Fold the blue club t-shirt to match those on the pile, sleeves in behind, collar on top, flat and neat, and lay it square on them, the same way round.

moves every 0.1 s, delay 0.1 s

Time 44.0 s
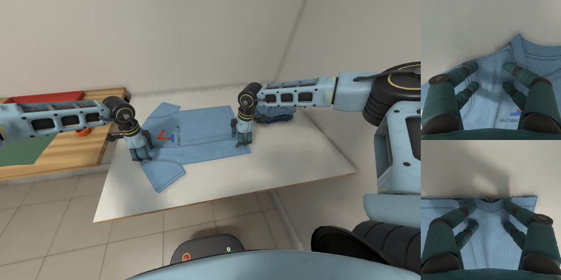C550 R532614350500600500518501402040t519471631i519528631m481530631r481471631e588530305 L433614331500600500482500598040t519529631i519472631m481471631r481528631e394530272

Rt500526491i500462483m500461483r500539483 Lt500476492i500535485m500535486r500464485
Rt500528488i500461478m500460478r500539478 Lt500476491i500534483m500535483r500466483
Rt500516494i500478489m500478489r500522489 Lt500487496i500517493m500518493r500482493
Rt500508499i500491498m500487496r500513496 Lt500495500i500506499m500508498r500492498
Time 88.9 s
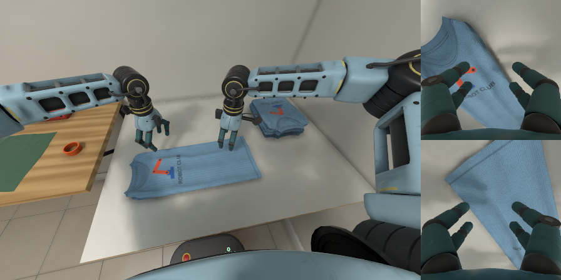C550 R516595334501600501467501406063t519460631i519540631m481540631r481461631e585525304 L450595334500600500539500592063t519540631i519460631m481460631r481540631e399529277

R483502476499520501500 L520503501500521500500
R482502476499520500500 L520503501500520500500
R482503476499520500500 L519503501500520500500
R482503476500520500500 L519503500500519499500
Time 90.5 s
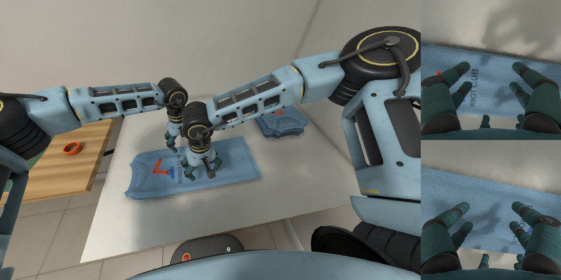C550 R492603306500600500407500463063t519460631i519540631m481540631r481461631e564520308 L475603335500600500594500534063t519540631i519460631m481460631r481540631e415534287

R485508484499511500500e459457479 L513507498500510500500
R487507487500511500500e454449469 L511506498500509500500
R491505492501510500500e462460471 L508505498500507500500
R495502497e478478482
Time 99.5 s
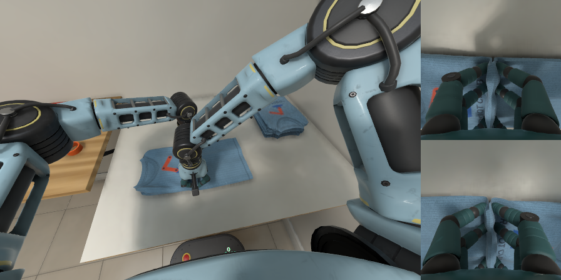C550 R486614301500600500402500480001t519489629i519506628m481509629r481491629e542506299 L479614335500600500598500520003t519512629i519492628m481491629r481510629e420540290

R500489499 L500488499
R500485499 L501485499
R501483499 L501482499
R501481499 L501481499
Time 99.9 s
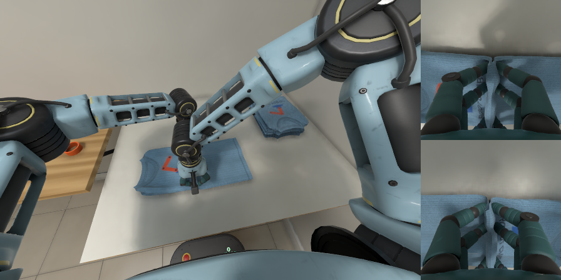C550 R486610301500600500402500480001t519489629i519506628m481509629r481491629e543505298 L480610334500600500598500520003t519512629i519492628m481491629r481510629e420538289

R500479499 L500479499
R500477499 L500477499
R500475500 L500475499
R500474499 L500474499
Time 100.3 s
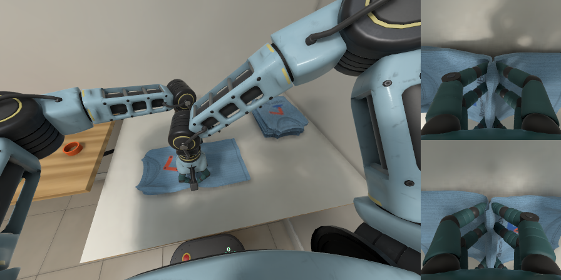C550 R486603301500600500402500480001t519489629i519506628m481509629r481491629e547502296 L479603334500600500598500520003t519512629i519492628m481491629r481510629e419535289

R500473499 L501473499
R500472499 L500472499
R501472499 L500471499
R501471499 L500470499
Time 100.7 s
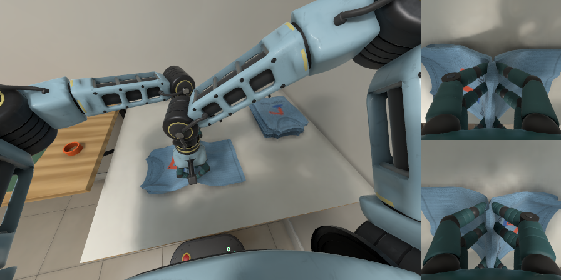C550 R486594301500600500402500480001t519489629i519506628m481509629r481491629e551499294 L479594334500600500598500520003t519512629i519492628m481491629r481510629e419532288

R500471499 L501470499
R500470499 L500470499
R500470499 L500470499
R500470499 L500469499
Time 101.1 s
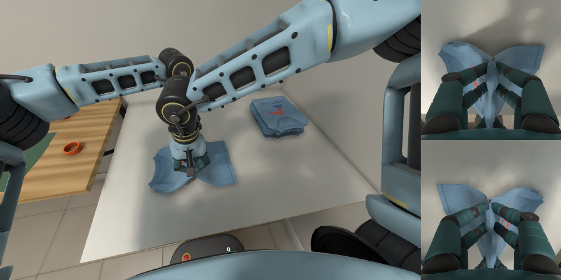C550 R486584301500600500402500480001t519489629i519506628m481509629r481491629e554496292 L479584334500600500598500520003t519512629i519492628m481491629r481510629e419528287

R500469499 L501469499e504485496
R500470499 L501469499
R500470499 L500471499
R500471499 L500471499
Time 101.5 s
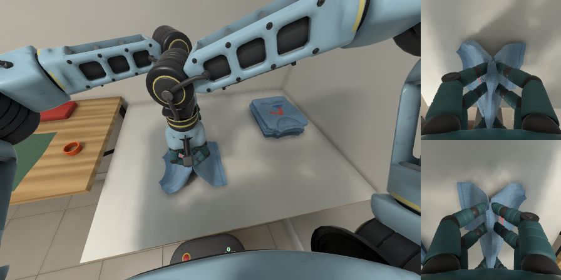C550 R486574301500600500402500480001t519489629i519506628m481509629r481491629e557494290 L479574335500600500598500520003t519512629i519492628m481491629r481510629e420523286

R500472499 L500472499
R500473499 L500472499
R501474499 L500474499
R501476499 L500475499
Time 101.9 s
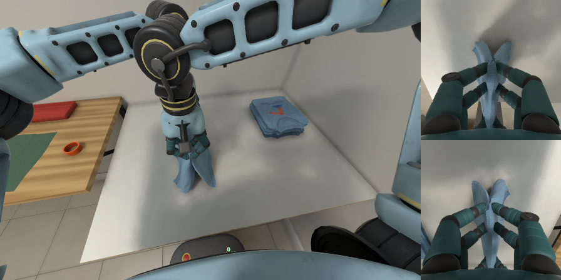C550 R486565301500600500402500480001t519489629i519506628m481509629r481491629e559492288 L479565335500600500598500520003t519512629i519492628m481491629r481510629e422519285

R500477499 L501477498
R500478499 L501478498
R500480499 L500480499
R500482499 L500482499
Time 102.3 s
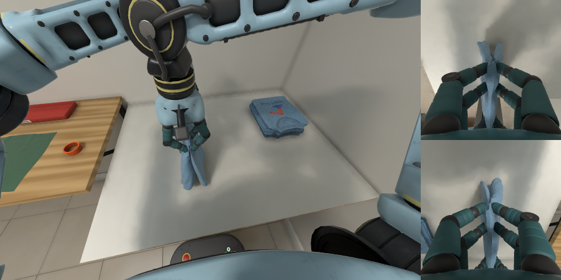C550 R486557301500600500402500480001t519489629i519506628m481509629r481491629e561491286 L480557334500600500598500520003t519512629i519492628m481491629r481510629e423516284

R500484499 L500484499
R500487499 L500486499
R500491499
hold
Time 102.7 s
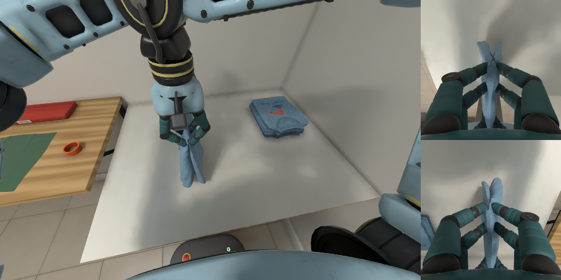C550 R486552301500600500402500480001t519489629i519506628m481509629r481491629e561490285 L479552335500600500598500520003t519512629i519492628m481491629r481510629e425514284

hold
L500499499
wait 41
R503499499500499500500 L501499499500499500500
R505499500500497500500 L501499499500497500500
R508499501500495500500 L502499499500495500500
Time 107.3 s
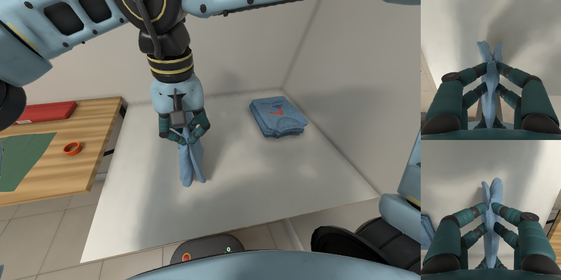C550 R486551301500600500402500480001t519489629i519506628m481509629r481491629e561490285 L479551335500600500598500520004t519512629i519492628m481491629r481510629e425514284

R510499501499493499500 L502499499500493500500
R512499502499491499500 L503499499499491500500
R514499502499490499500 L503498499499490499500
R516499503499489500500 L503498499499489499500
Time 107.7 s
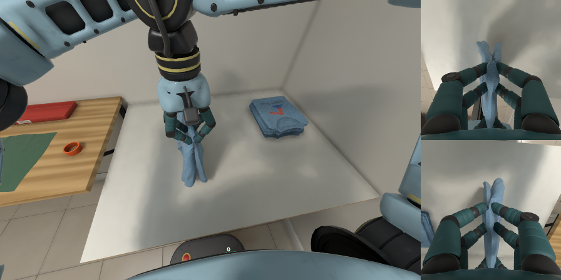C550 R489551302500600499404500473001t519489629i519506628m481509629r481491629e564491286 L480551335500600499596500527003t519512629i519492628m481491629r481510629e426514284

R518498504499488500500 L504498498499488499500
R520498504499486499500 L505498498498486499500
R521498505499485499500 L505498497498485499500
R522498506499484499500 L505498497498484499500
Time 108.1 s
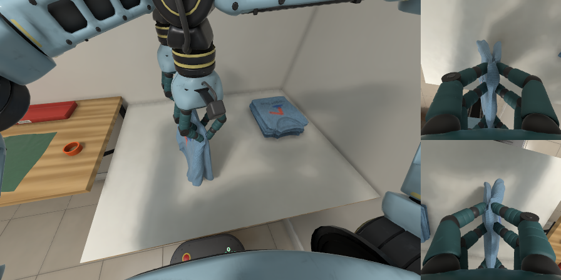C550 R495551304500600498408500460001t519489629i519506628m481509629r481491629e569493287 L481551335501600498591500540003t519512629i519492628m481491629r481510629e427514284

R523498507499483499500 L506498497498483499500
R524498508499482498500 L506498496498482499500
R524498508498481498500 L507498496498481499500
R525498509498481498500 L507498495498481499500
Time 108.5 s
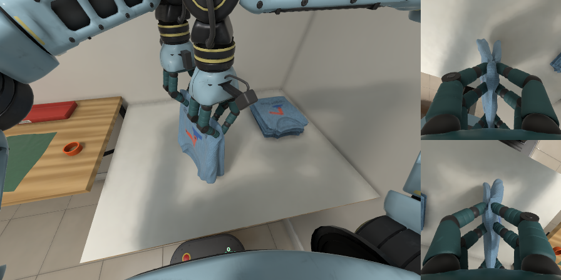C550 R503550306502600497418500443001t519489629i519506628m481509629r481491629e576496288 L483550334503600496582500557003t518512629i519492628m481491629r481510629e428513284

R525498510499480498500 L508497494498480499500
R525498511499480498500 L509497493499479498500
R525498512499479498500 L509497493499479498500
R525498512499478497500 L510498492498479498500
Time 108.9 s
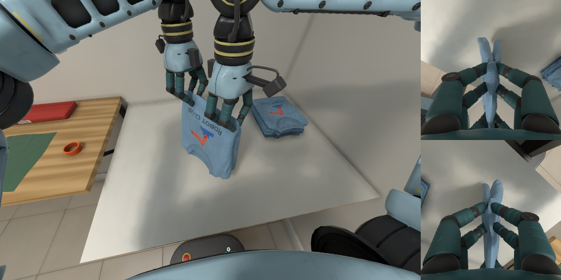C550 R511550310504600496433500426001t519489629i519506628m481509629r481491629e582499289 L486550332506600495567500574003t518512629i519492628m481491629r481510629e429512284

R525498513499478497500 L510498492498478498500e501494497
R525497513499478497500 L511498492498478497500
R524497514499478497500 L512497491499478497500
R523497514500478497500 L513497490499478497500
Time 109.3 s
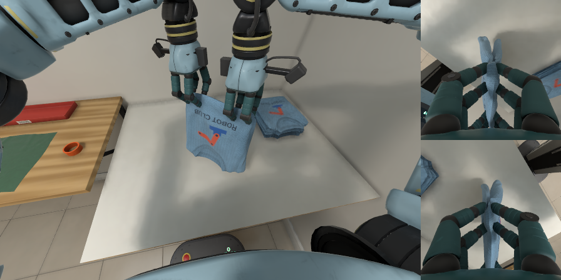C550 R520549314508600495453500412001t519489629i519506628m481509629r481491629e587503290 L490549330509599495547500588003t518512629i519492628m481491629r481510629e429511283

R522498515500478498500 L514497490499477497500
R522498515500478497500 L514498490499477497500
R521498515500478497500e507506499 L515497490499478497500
R519497515500478497500 L516498489499478497500
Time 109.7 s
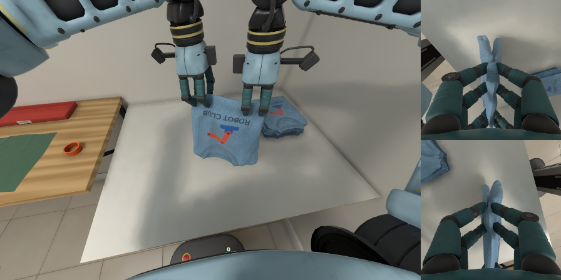C550 R528549320511599497477500403001t519489629i519506628m481509629r481490629e590507290 L495549328513599497522500597003t518512629i519492628m481491629r481510629e429509282

R518497514500478497500 L516498489500479497500
R517497514500479497500 L517498489500479497500
R516498514501479498500 L517497490500479497500
R516498514501480498500 L518497490500480497500
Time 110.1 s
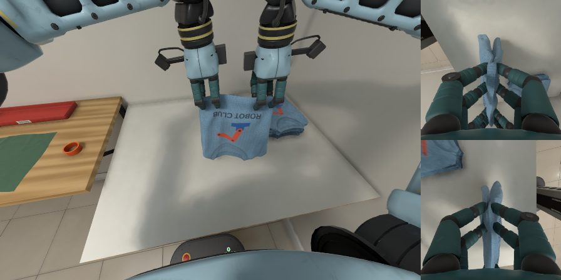C550 R534548325514599500502500400001t519489629i519506628m481509629r481490629e593508290 L500548324517599501498500600003t518512629i519493628m481491629r481510629e430507280

R514498513501480498500 L518497491500480497500
R513498512501481497500 L517498491500481498500
R512498511501482497500 L517498491501482498500i500535472
R511498510501483498500e503499497 L516498491501483498500
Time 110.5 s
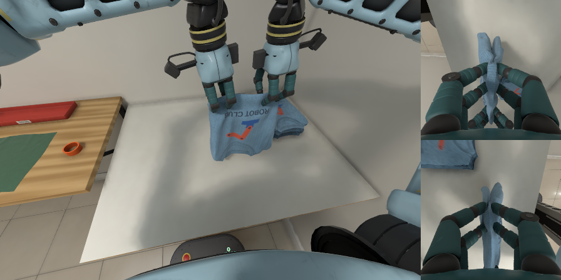C550 R539547330516599504525500403001t520489629i519506628m481509629r481490629e595510290 L506547322519598505475500597003t518512629i519493628m481492629r481510629e432504279

R509498510501483498500e503495494 L516498492501484497500
R508497509501484498500e502495494 L515498493501485498500r500462471
R507498508501486498500 L515498493501486498500
R507498507501487499500 L514498494501487498500
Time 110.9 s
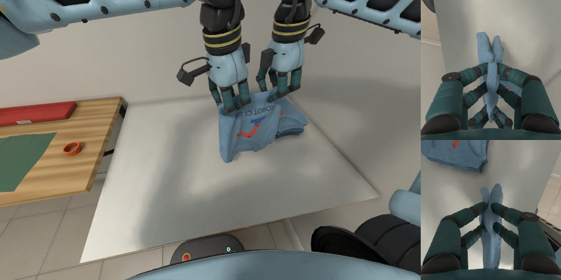C550 R543547334517598508543500410001t520489629i519506628m481508629r481490629e596510289 L512547320519598509457500590003t518512629i519493628m481492629r481510629e435501277

R506498507501488499500 L513498495501488498500
R505498506501489499500 L511498495500489498500
R504498505501491499500 L509498495500491499500
R503499503501492499500 L507498496500492499500
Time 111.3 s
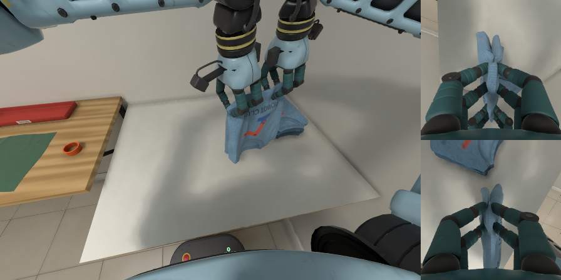C550 R545546337517598511555500417001t520489629i519506628m481508629r481490629e597510288 L517546318519597513445500583003t518512629i519493628m481492629r481510629e439500276

R502499502501494499500 L506499497501494499500
hold
L501499498
R499499499500499500500
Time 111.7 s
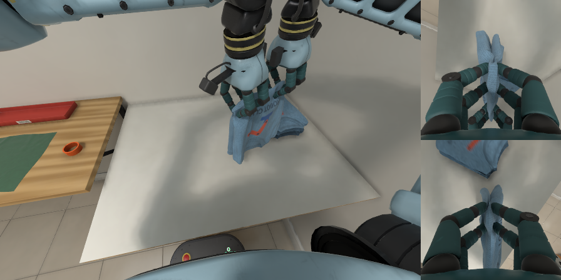C550 R546546339517598513561500421001t520489629i519506628m481508629r481490629e597511288 L519546318519597515439500579003t518512629i519493628m481492629r481510629e441499275

hold
hold
hold
L499499499500499500500
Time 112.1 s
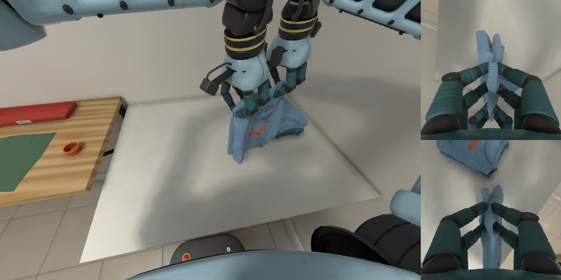C550 R546546339516598513561500421001t520489629i519506628m481508629r481490629e597511288 L520546318519597515439500579003t518512629i519493628m481492629r481510629e441499275

hold
R498499498
hold
hold
hold
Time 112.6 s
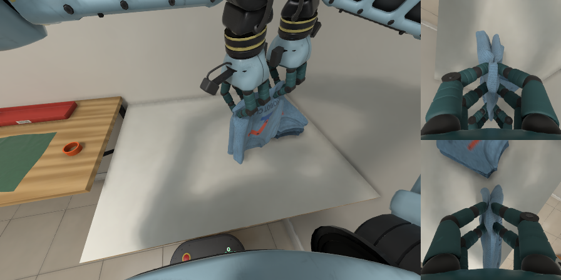C550 R546546338516598513561500421001t520489629i519506628m481508629r481490629e597511288 L520546318519597515438500579003t518512629i519493628m481492629r481510629e441499275

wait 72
Re499495498
Re497486491
Re494476485
Re490470480
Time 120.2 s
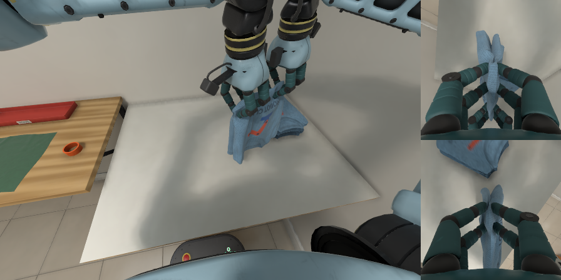C550 R546547338516598512562500421001t520489629i519506628m481508629r481490629e597509287 L520546318519597515438500579003t518512629i519493628m481492629r481510629e441499275

Re487468478
Re483467476
Re480467475
Re482474480
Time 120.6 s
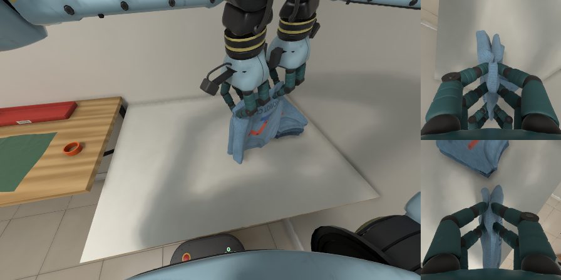C550 R546547338516598512562500421001t520489629i519506628m481508629r481490629e593499280 L520546318519597515438500579003t518512629i519493628m481492629r481510629e441499275

hold
hold
hold
hold
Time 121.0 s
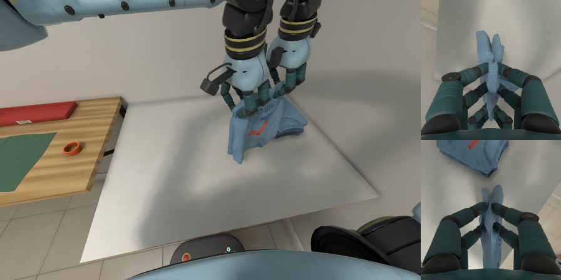C550 R546546339516598513561500421001t520489629i519506628m481508629r481490629e589493275 L520546318519597515438500579003t518512629i519493628m481492629r481510629e441499275

hold
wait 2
B501500498
B506499490
B514497475
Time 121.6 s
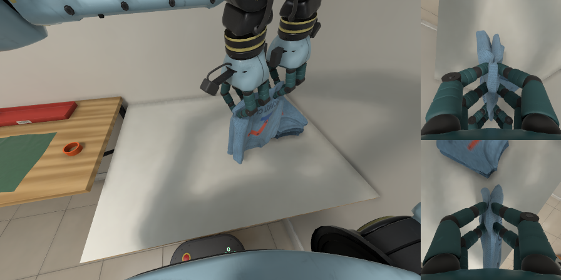C550 R546546339516598513561500421001t520489629i519506628m481508629r481490629e589493275 L520546318519597515438500579003t518512629i519493628m481492629r481510629e441499275

B522495460
B529494448
B534493439
B537491432
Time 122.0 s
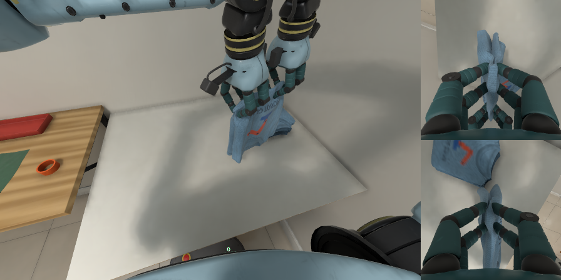C550 R546546339517598513561500421001t520489629i519506628m481508629r481490629e589493276 L520546318519597515438500579003t518512629i519493628m481492629r481510629e441499276

L500499497 B538491430
B537491432
B534492437
B530493445
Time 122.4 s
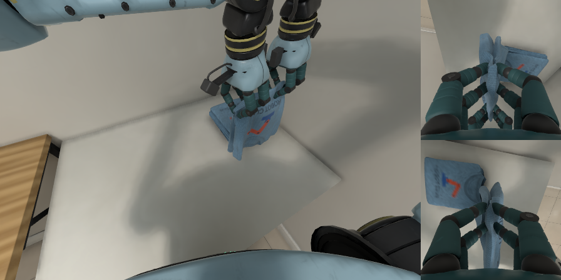C550 R546547338516598513562500421001t519489629i519506628m481508629r481490629e589493275 L520547318519597515438500579003t518512629i519493628m481492629r481510629e441499275

B523495457
B515497471
B507499487
hold
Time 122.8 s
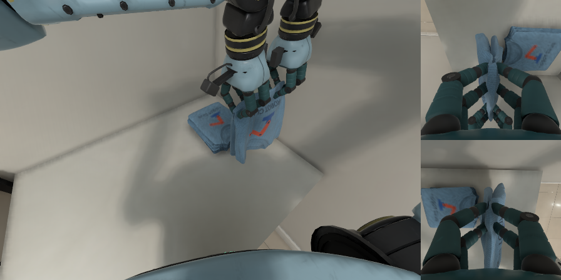C550 R546547338516598512562500421001t519489629i519506628m481508629r481490629e589492274 L519547317519597515438500578003t519512629i519493628m481492629r481510629e440498274

hold
hold
hold
hold
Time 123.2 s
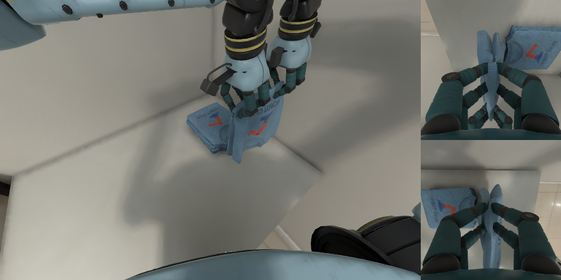C550 R546546338516598513562500421001t519489629i519506628m481508629r481490629e589493275 L520546318519597515438500578003t519512629i519493628m481492629r481510629e441498275

hold
hold
hold
hold
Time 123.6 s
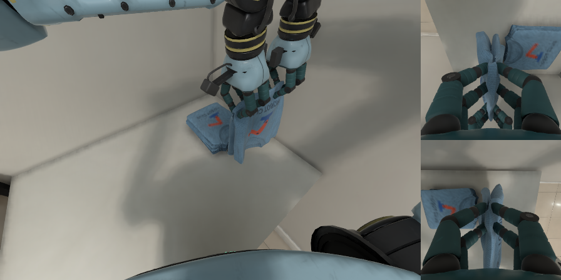C550 R546546338516598513562500421001t519489629i519506628m481508629r481490629e589493275 L520546318519597515438500578003t519512629i519493628m481492629r481510629e441499275

hold
hold
hold
hold
